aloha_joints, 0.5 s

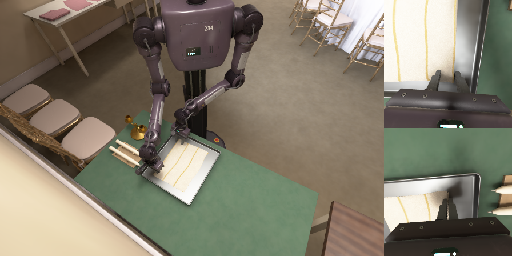R joints -2 -3 15 81 10 -78 16, 413 -310 26, 0 1 -100, -65 -76 -1, 2. L joints 1 -1 -71 75 8 -65 23, 238 -159 25, 13 -17 -98, -65 -76 4, 35. Torso joints 930. Base. Camera 902 -136 1026, -60 6 -80, 15 99 -5
[0.022, -0.026, -1.232, 1.306, 0.135, -1.130, 0.402, 0.32, -0.039, -0.057, 0.260, 1.414, 0.169, -1.358, 0.280, 0.02, 0.930, 0.000, 0.000, 0.000]

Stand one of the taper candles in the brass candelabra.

[0.022, -0.029, -1.233, 1.304, 0.136, -1.131, 0.402, 0.40, -0.038, -0.055, 0.260, 1.412, 0.167, -1.360, 0.278, 0.40, 0.930, 0.000, 0.000, 0.000]
